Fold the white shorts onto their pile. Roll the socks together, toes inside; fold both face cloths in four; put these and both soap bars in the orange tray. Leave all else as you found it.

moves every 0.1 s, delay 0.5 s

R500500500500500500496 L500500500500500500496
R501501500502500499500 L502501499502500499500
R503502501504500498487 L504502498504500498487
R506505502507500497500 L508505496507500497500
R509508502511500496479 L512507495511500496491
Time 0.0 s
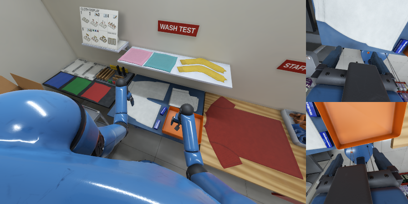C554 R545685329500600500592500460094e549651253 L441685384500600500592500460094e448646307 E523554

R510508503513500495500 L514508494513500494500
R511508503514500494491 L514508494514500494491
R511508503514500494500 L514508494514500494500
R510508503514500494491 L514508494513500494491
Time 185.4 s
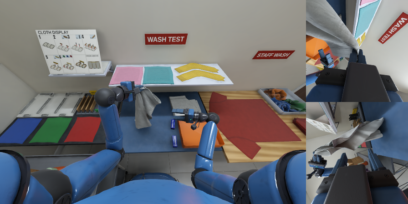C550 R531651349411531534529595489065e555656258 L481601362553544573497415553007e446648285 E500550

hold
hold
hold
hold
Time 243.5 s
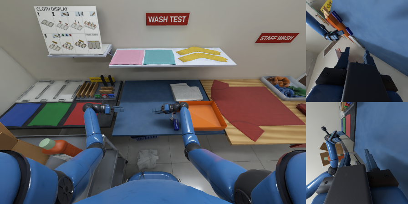C550 R498672369407536508537589526046e551647286 L437667373587541527454551573046e421645286 E500550

R500497493500504501500 L506496495515502504500
R500498493500505501504 L505498495515501505504
R500499493500506502500 L505499495515500507500
R500499493500506503504 L505500495514499508503
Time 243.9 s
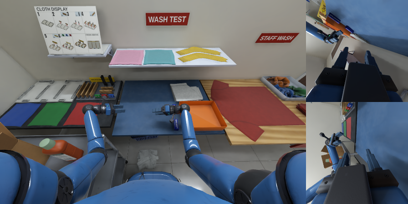C550 R498670366407535514538590524054e551650279 L440663371586539534454528584053e424648280 E500550

R500499494500506503500 L505500495513498509500
R500499494500507503503 L504500494513498509504
R500499493499507503500 L504500494513498509500
R500499493499507503504 L505499494513498509503
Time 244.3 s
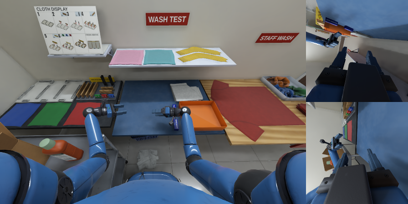C550 R498669363408534521538590521061e550653272 L443662369584536540455504589061e427651275 E500550

R500499493500507504500 L505500493513498509500
R500499492500507504503 L504500492514498509504
R500499492500507503500 L504500492514498509500
R500499492500506503504 L505500492513497509504
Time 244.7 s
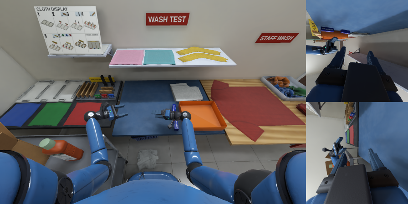C550 R498668360409530530536592517068e550655264 L445662367578538550454479586068e432654267 E500550

R500499492500506503500 L505500492513497509500
R501499492499507503503 L505500492513498509503
R501500491499507503500 L505500492513498509500
R500500491500507503504 L504500491514498509504
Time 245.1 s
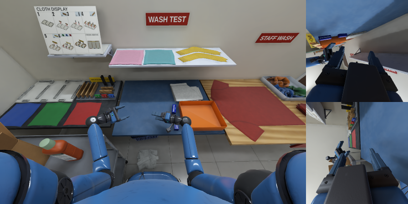C550 R498668357412525540533594513075e550657255 L447662363571536561456455578075e436656257 E500550

R500499491500507503500 L504500490514498509500
R501498491500507503504 L505500490513498509503
R501499491500506503500 L505500490513498509500
R500500490500506504503 L505500490513498509503
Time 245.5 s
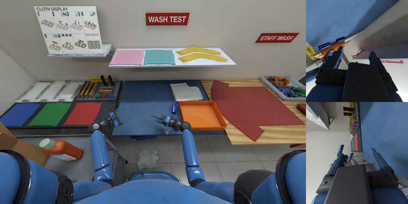C550 R499668353415522548530595509082e550657246 L449662360563532570461434565082e441657247 E500550

R500499491499506503500 L505501490513498509500
R501499492499506502500 L505501490512498508500
R501499493500505502500 L503501492509498506500
R501500495500504502500 L502500495506499504500
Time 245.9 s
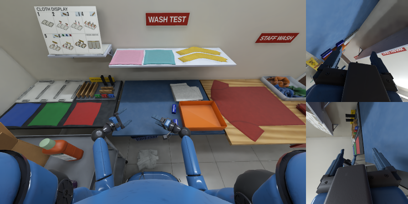C550 R499667349420518557526596506090e550657237 L451662356557525578470417548089e445657236 E500550

R500500498 L501500498503500502500
hold
hold
hold
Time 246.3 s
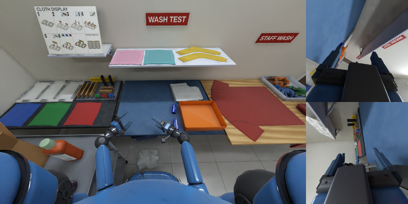C550 R499667346425516564522597503093e551656229 L453662351551517584481407530092e448655227 E500550

B499499501
B495495509
B489486523
B482477537
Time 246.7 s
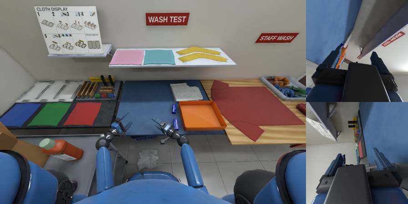C550 R499667345426515566521598502093e552655226 L453662350551515585483405526092e449655224 E500550

B477470545
B476469547
R502499498 B479473543
B485481532
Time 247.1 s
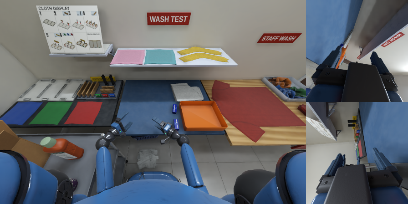C550 R499667344426515566521598502093e552655226 L454663350551515585483405527092e449655225 E500550

B492490517
hold
hold
hold
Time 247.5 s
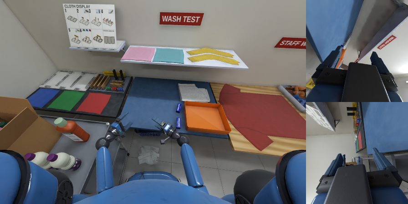C550 R499667345426514566521598502093e550656228 L453662351551515585483405526092e446655228 E500550

hold
hold
hold
hold
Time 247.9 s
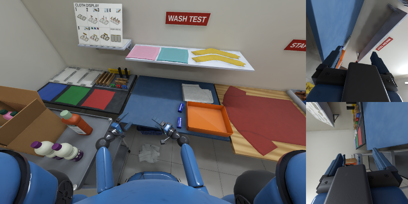C550 R499667345426514566521598502093e551656227 L453662350551515585483405526092e448655225 E500550

hold
hold
hold
R501500498500500498500 L501500499500501503500
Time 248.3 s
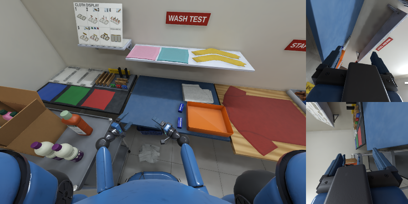C550 R499667345426514566521598502093e552656227 L453662350551515585483405526092e448655225 E500550

R503501497499500495500 L501501498499502507500
R504502496498500492500 L501502497498503510500
R505503496498501490497 L501503497498504512500
R505504494498500489500 L501504497498504514500
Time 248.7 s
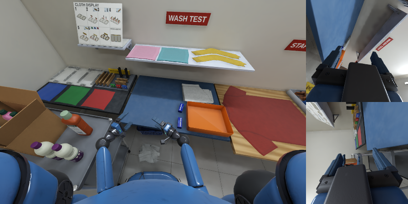C550 R499667345426515566521598502093e552655226 L453663350551515585483405527092e449655224 E500550

R506504493498500488500 L502505496497504516495
R507505494498500487500 L502506495497505516500
R508505494497500487500 L501505496498505516493
R509505494497501488496 L501506496498505516500
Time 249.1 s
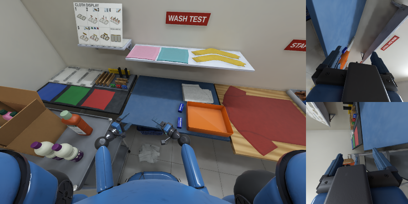C550 R500668344428521566528596501093e552655226 L454663350551521583493404528092e448655225 E500550

R510506494498501488494 L501507496497505516500
R510506493498500488500 L500507496497504516500
R510506493497500487500 L501507496497504516496
R510506493497501487500 L501507495497505516500
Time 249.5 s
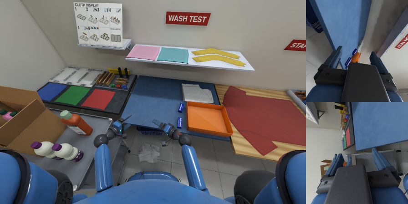C550 R503670341434538565548588497090e552655224 L454666348550537578520407532085e448655226 E500550

R510506493498501488496 L500507495497505516500
R511507493498500488500 L500507496498505516500
R512507493497500488500 L500507496498505516497
R512507493497500487500 L500508496497504516500
